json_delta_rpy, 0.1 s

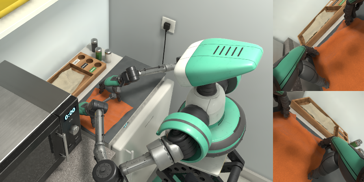R 519 -76 883, 5 0 -100, 100 -1 5, 92, tips 15 -7 124, 21 100 126, 4 100 125, -13 100 121, -28 100 105. L 541 111 882, 4 -2 -100, -96 29 -4, 92, tips 15 6 125, 21 -100 126, 4 -100 126, -12 -100 122, -28 -100 104. Base. Camera -111 995 2211, 29 -63 -72, -89 -46 5

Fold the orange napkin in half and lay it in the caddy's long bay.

{"right": {"position": {"x": 0.4, "y": 0.6, "z": -4.9}, "rotation": {"roll": 0.1, "pitch": 0.1, "yaw": -0.4}}, "left": {"position": {"x": 0.2, "y": 0.5, "z": -4.9}, "rotation": {"roll": 0.0, "pitch": 0.0, "yaw": -0.4}}}
